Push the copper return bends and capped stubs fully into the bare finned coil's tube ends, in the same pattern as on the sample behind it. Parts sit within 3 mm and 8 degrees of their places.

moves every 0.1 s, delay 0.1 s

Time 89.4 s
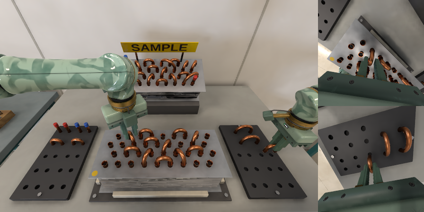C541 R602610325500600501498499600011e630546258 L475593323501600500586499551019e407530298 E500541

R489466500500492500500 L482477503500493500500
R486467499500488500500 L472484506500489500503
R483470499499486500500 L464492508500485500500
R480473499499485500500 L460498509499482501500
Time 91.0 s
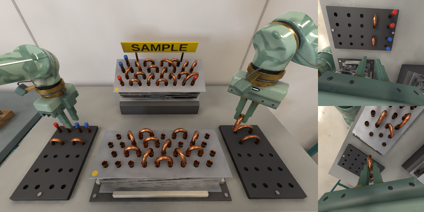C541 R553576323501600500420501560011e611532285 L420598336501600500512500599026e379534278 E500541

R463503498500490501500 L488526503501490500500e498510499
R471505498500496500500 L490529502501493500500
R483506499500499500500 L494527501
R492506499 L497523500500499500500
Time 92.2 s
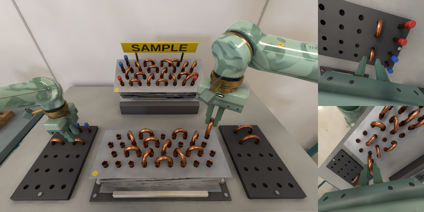C541 R537580323501600500413501549011e602533292 L415617338500600500499500600026e379542278 E500541

hold
hold
R501505500 L501504500
R501512500 L501508501
R501518500 L501512501
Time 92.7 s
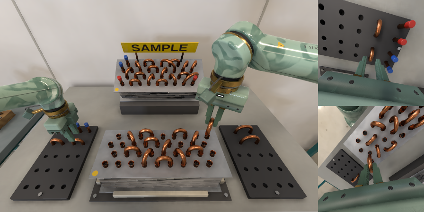C541 R537582323501600500413501549011e602535292 L415618338500600500499500600026e379543279 E500541

R501521500 L501514500
R501519500 L500513500
R500515499 L500509500
R500511499 L500505499501500500500
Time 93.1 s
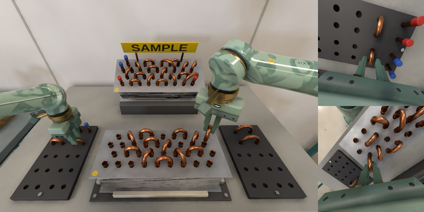C541 R537590323501600500413501549011e603539292 L415624338500600500499500600026e380546280 E500541

R500509499 L500502499501500500474
R500508499
R500507499
R500507499
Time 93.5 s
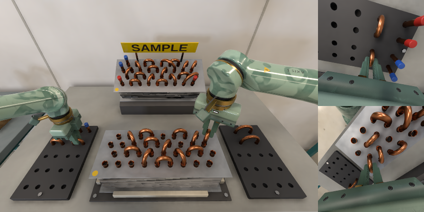C541 R537595323500600500413500549011e603541292 L415625338500600500499500600011e380546280 E500541

R500505499
R500503499
hold
hold
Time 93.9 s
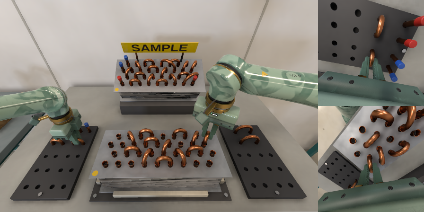C541 R537596323500600500413500549011e603542292 L415625338500600500499500600011e380546280 E500541

R500501499500500500510 L500492500
R500498499500500500507 L500484500
R500491500 L500473499
R501482500500501500500 L501466498
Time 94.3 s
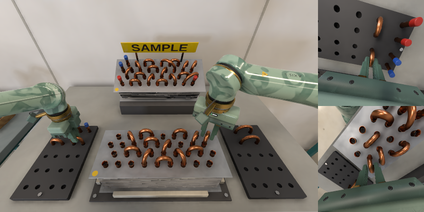C541 R537595323500600500413500549018e603541292 L415619338500600501499499600011e379543278 E500541

R505476501500503500500 L503463497
R511474503500505500500 L504465496e500481499
R521480505500511500500 L507467495
R530489508500516500504 L509469494
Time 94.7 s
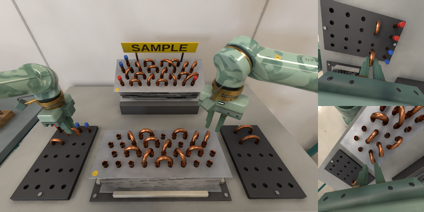C541 R542585325500600500418500557018e606536289 L417604337500600501499499600011e378536277 E500541

R535496509500518500500 L512471492
R537500510500519500500 L514472491
R536502510500518500500 L516475490
R536503510500519500503 L518477488
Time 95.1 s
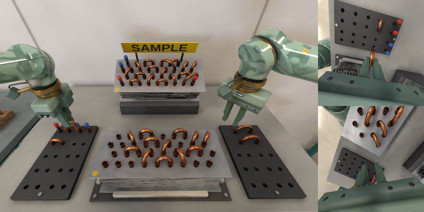C541 R558585329500600500436500577022e613536283 L423592333500600501499499600011e378530276 E500541

R536505510500519499500 L520479487
R536507510500519499500 L523481485
R535509509500518499500 L525484484
R534511509500518500500 L526486483
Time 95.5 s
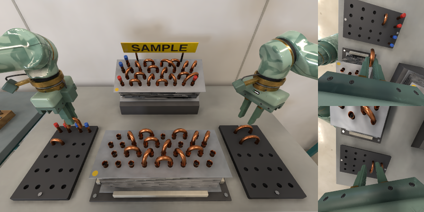C541 R573588334500600499461501592025e619538278 L433583327500600501499499600011e380525277 E500541

R531514508501518500500 L528488482499500500500
R528517507501517499500 L531489480
R524520506500516499500 L534492479
R520521506500515500500 L537494477
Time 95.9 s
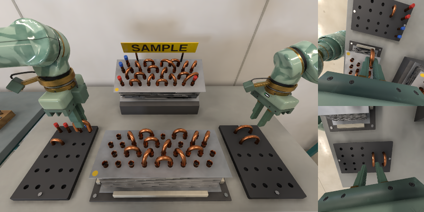C541 R586595337500600499486501599025e621542274 L446579319500600500499500600011e385519280 E500541

R515524504501511500500 L538496476
R512526502501507499500 L539498475e525484513
R508526501500504499500 L540500474
R504523500 L539501475
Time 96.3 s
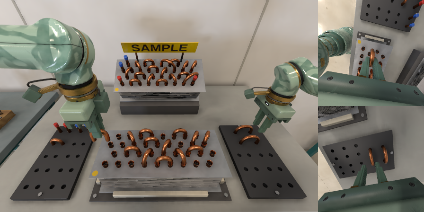C541 R591606339500600499499501600025e622547274 L463578308499600500499500600011e395513286 E500541

R501517500 L530504481
R500510500 L521506487
R499505499 L511506492
R499502499 L505505496
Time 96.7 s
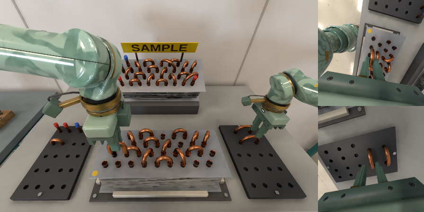C541 R591612339500600499499501600025e621549274 L473580302500600500499500600011e403511290 E500541

L501504499
R500500500 L500503500
hold
hold
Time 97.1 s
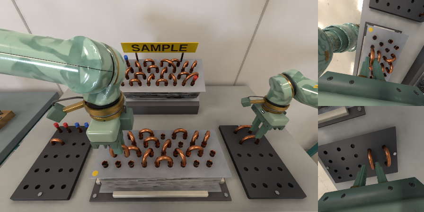C541 R591612339500600499499501600025e621550274 L473582302500600500499500600011e404512291 E500541

hold
R500503500 L501505500
R500507500501500501500 L502512501
R500512500 L501518501
R500513500 L501521501
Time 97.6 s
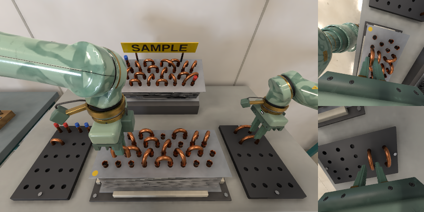C541 R591615339500600500499500600025e621551273 L474585303500600500499500600011e404515292 E500541

R500511500 L501519500
R500508499 L500515500
R500505499 L499512499
R500502500500500500474 L500509499
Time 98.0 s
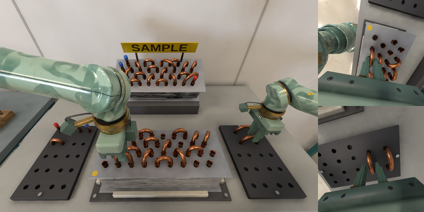C541 R591619339500600500499500600025e621553273 L474593303500600500499500600011e405519294 E500541

L500508500
L500507500
L500506500
L500505500
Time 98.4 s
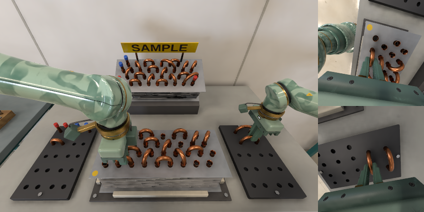C541 R591620339500600500499500600011e621553274 L474597303500600500499500600011e405521295 E500541

L500504500
hold
hold
R500492500 L500503500500500500510
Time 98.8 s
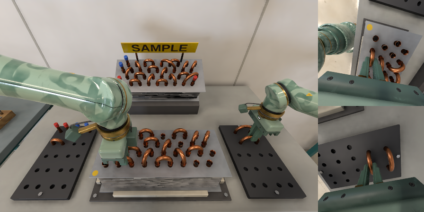C541 R591620339500600500499500600011e621553274 L474597303500600500499500600011e405522296 E500541

R499483500 L500500500500500500507
R499473500 L500493500
R499466499 L499484499
R497464499500501500500 L497477499
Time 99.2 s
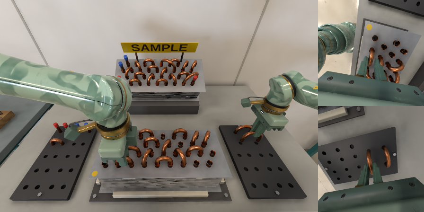C541 R591609339500600500499500600011e622548273 L474594303500600500499500600018e405520294 E500541

R494466499 L494473502
R491468498500502500500 L484477507
R488470497500503500500 L474484511500500500503
R485472497500505500500 L463491515
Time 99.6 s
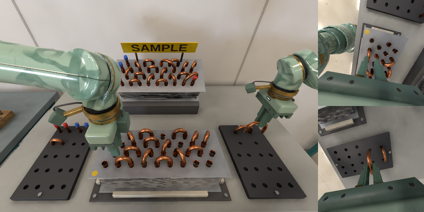C541 R587595338500600501502499600011e621543274 L467585306500600500499500600021e398516289 E500541

R483473497500505500500 L455496518
R480475496500505500500 L452499520
R477477495499506500500e493495508 L451500521500500501503
R475480495499506500500 L451501521
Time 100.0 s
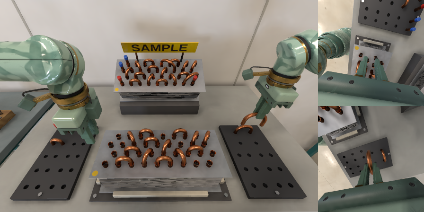C541 R579584337500600501510500599011e619539277 L447584314501600500499500600024e384521280 E500541

R472482495500506500500 L451502521
R469483493500506500500 L452504520
R467485493500506500500 L454505519
R465487492500507500500 L457507518
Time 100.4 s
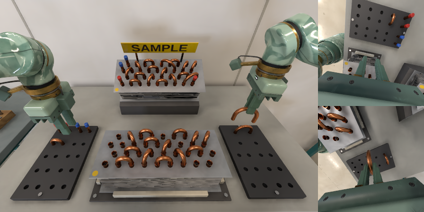C541 R566577334500600500519499598011e614537282 L427586323501600500499500600024e376527272 E500541

R462489492500507500500 L460509518500499501503
R458491492500508500500 L463511516
R456493491499508500500 L466513515501500500500
R454495490500508501500 L469514513
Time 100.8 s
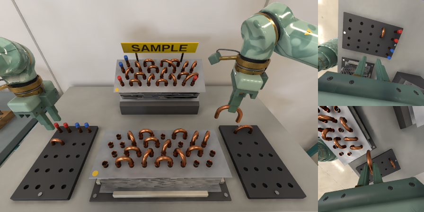C541 R548574331501600500531500595011e605535290 L410591330501600499499501600027e372532269 E500541

R453497490500509501500 L473515512
R451499489500509500500 L477517511
R449500489500509500500e462506520 L479520509
R449500489500508501500e461507518 L482522507
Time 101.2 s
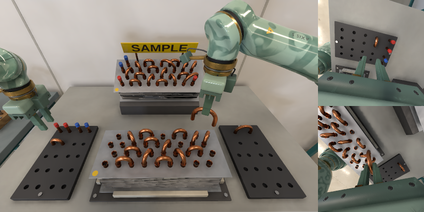C541 R527573326501600500543500590011e591536298 L399598335501600500499500600027e372536269 E500541

R452501490500506501500e461505515 L485523506
R463503492e470504510 L489524505
R474505494500501500500e479505506 L492525504
R486506496 L496524502
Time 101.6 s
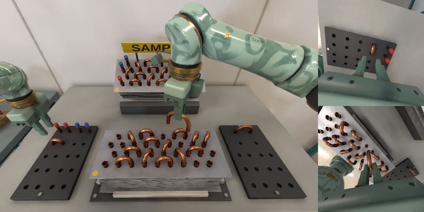C541 R510574323501600499549500587011e577538303 L394609337500600500499500600027e372540270 E500541

R494506498 L499521501e502505503
R498505499 L500515500
R500503500 L500509500
L500505499
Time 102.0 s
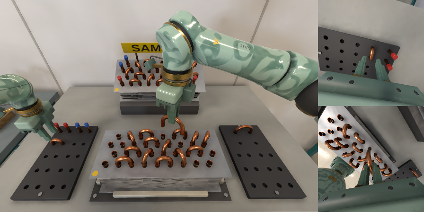C541 R508577323500600499549500587011e576540303 L394616338500600500499500600027e373542271 E500541

L500503499
hold
hold
hold
R501505499 L501503500
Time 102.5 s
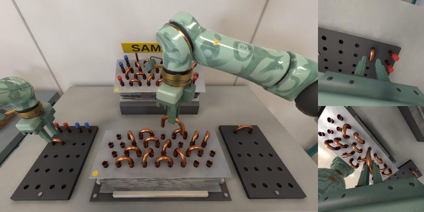C541 R508577323500600499549500587011e576540303 L393617337500600500499500600027e373543271 E500541

R501512499 L501508500
R501518499 L500512501
R501520500 L500514500
R501518500501501501500 L500513500
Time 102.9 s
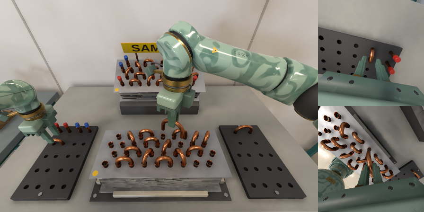C541 R509583323500600499549500587011e577544303 L394622338500600500499500600027e374545272 E500541

R501515499 L500509500
R500511499500500500500 L500505499
R500509499 L500502499500500500473
R500508500
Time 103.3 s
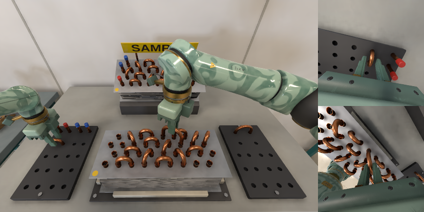C541 R509589323500600500549500587011e577548303 L394625338500600500499500600027e374546272 E500541

R501508500
R501507499
R500505499
hold
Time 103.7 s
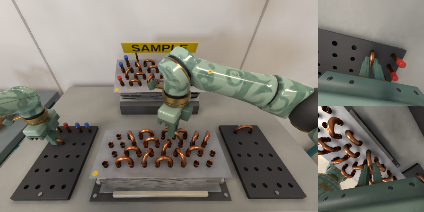C541 R509592323500600500549500587011e578550303 L394625338500600500499500600012e374546273 E500541

hold
hold
R500502499500500500510 L500491500
R500499499500500500507 L500482500
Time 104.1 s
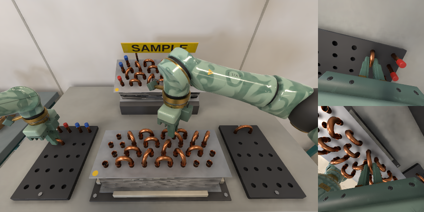C541 R509592323500600500549500587011e578550303 L394624338500600500499500600012e374546272 E500541

R500492499 L501471500
R501484500 L502464499
R506478501e503489500 L504462497500499500500
R513477504500499500500 L506464496500497500500
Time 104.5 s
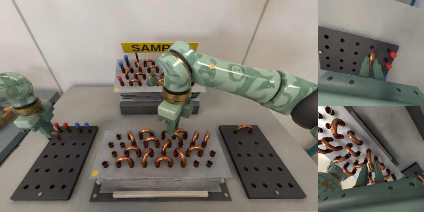C541 R510586323500600500549500587018e578546303 L395610337500600501498499600012e372541270 E500541

R525482509500496500500 L510465496499494500500e500482498
R536488513500494500503 L513467496499491500500
R545494516500493500500 L516469495499488500500
R550498517500491500503 L519472493500487500500
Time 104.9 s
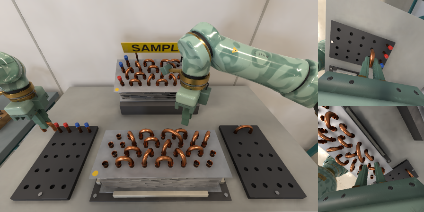C541 R524581328500600500542500591021e589541299 L400596336500600500485500599012e372534269 E500541

R552500518500491500500 L521474493500487500500
R552500518500491500500 L523476492499487500500
R551502518500491499500 L527478491499487500500
R550503518500491499503e522499485 L530481490500486500500
